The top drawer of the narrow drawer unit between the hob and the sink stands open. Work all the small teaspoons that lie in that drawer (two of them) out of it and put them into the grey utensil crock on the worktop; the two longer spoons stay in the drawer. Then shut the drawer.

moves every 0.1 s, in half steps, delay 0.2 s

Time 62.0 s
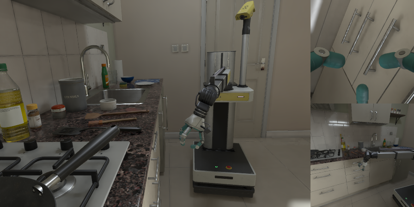C515 R529605454455589487411457513050t500467634i528516634m472516634e566551486

done
